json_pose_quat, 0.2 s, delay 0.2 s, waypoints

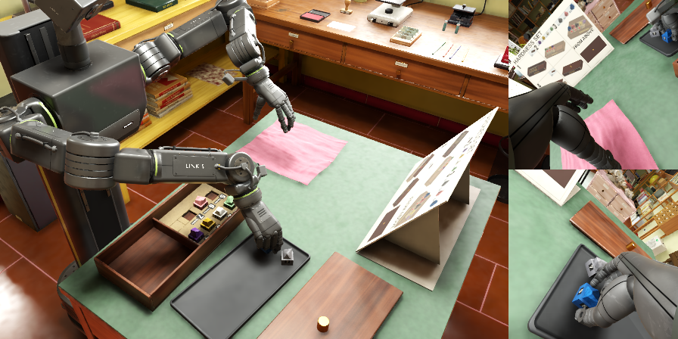R 629 -4 843, 0 0 -100, 98 -22 0, 23, tips 12 15 105, 12 64 105, 6 36 62, -8 34 56, -18 33 50. L 461 260 970, 0 0 -100, -100 0 0, 81, tips 13 10 103, 18 -89 104, 3 -90 105, -11 -90 102, -24 -88 86. Base. Camera 984 -570 1630, -44 63 -64, 82 57 0
{"right": {"position": [0.629, -0.004, 0.843], "rotation": [0.001, 0.780, 0.626, 0.002], "gripper": 0.023, "thumb": [0.012, 0.015, 0.105], "index": [0.012, 0.064, 0.105], "middle": [0.006, 0.036, 0.062], "ring": [-0.008, 0.034, 0.056], "little": [-0.018, 0.033, 0.050]}, "left": {"position": [0.461, 0.260, 0.970], "rotation": [0.001, 0.707, -0.707, 0.000], "gripper": 0.081, "thumb": [0.013, 0.010, 0.103], "index": [0.018, -0.089, 0.104], "middle": [0.003, -0.090, 0.105], "ring": [-0.011, -0.090, 0.102], "little": [-0.024, -0.088, 0.086]}, "base": [0.000, 0.000, 0.000]}

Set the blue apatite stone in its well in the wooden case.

{"right": {"rotation": [0.001, 0.778, 0.628, -0.001], "gripper": 0.000, "thumb": [0.012, 0.022, 0.104], "index": [0.012, 0.056, 0.105], "little": [-0.018, 0.033, 0.049]}, "left": {"position": [0.461, 0.259, 0.970], "rotation": [0.000, 0.707, -0.707, 0.000]}}
